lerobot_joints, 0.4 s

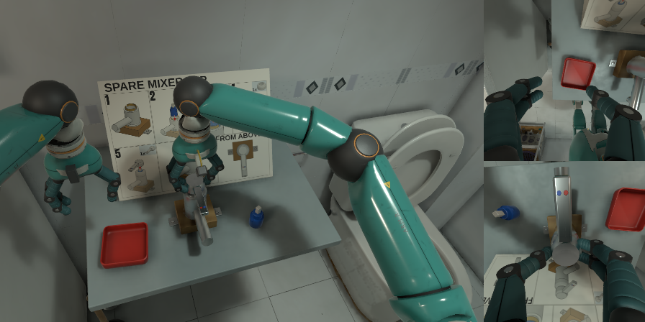R joints 139 33 -82 64 109 -97 -27, 559 29 981, 1 0 -100, 1 100 0, 35, tips 0 -26 145, 12 26 146, -12 26 146. L joints 149 74 -102 88 -62 94 -49, 543 248 1011, 0 0 -100, -1 -100 0, 67, tips 0 43 146, 12 -42 147, -12 -42 147. Torso joints 348. Camera 77 139 1583, 63 -28 -73, -32 -94 9
{"right_j1.pos": 138.7, "right_j2.pos": 32.9, "right_j3.pos": -82.1, "right_j4.pos": 64.5, "right_j5.pos": 109.5, "right_j6.pos": -96.9, "right_j7.pos": -27.1, "right_grip.pos": 28, "right_thumb_x.pos": 0.0, "right_thumb_y.pos": -25.9, "right_thumb_z.pos": 144.7, "right_index_x.pos": 11.5, "right_index_y.pos": 26.3, "right_index_z.pos": 146.0, "right_middle_x.pos": -11.5, "right_middle_y.pos": 26.5, "right_middle_z.pos": 146.0, "left_j1.pos": 148.9, "left_j2.pos": 74.0, "left_j3.pos": -102.3, "left_j4.pos": 88.0, "left_j5.pos": -62.4, "left_j6.pos": 94.1, "left_j7.pos": -49.2, "left_grip.pos": 53, "left_thumb_x.pos": 0.0, "left_thumb_y.pos": 42.7, "left_thumb_z.pos": 146.0, "left_index_x.pos": 11.5, "left_index_y.pos": -41.6, "left_index_z.pos": 146.9, "left_middle_x.pos": -11.5, "left_middle_y.pos": -41.6, "left_middle_z.pos": 146.9, "t1.pos": 348.4}

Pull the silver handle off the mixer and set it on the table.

{"right_j1.pos": 141.4, "right_j2.pos": 33.8, "right_j3.pos": -80.2, "right_j4.pos": 61.6, "right_j5.pos": 110.2, "right_j6.pos": -101.2, "right_j7.pos": -29.0, "right_grip.pos": 16, "right_thumb_x.pos": 0.0, "right_thumb_y.pos": 7.9, "right_thumb_z.pos": 128.8, "right_index_x.pos": 11.5, "right_index_y.pos": -0.6, "right_index_z.pos": 137.0, "right_middle_x.pos": -11.5, "right_middle_y.pos": -0.5, "right_middle_z.pos": 135.9, "left_j1.pos": 148.8, "left_j2.pos": 72.6, "left_j3.pos": -101.9, "left_j4.pos": 87.9, "left_j5.pos": -62.0, "left_j6.pos": 93.8, "left_j7.pos": -47.9, "left_grip.pos": 54, "left_thumb_x.pos": 0.0, "left_thumb_y.pos": 42.4, "left_thumb_z.pos": 146.1, "left_index_x.pos": 11.5, "left_index_y.pos": -42.0, "left_index_z.pos": 146.9, "left_middle_x.pos": -11.5, "left_middle_y.pos": -42.0, "left_middle_z.pos": 146.9, "t1.pos": 348.6}
